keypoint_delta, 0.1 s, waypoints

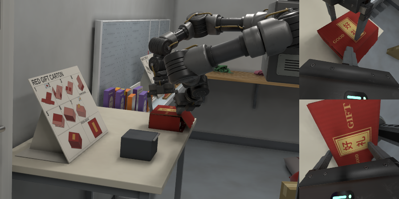R 98 431 1959, 18 98 -7, 96 -19 -21, 110. L 160 418 1886, -29 68 68, 92 0 39, 0. Base. Camera 506, 1 20 98, 100 -7 0

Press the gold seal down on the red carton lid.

R499500501497501501505499499 L520499501500502498500502498 B500500500
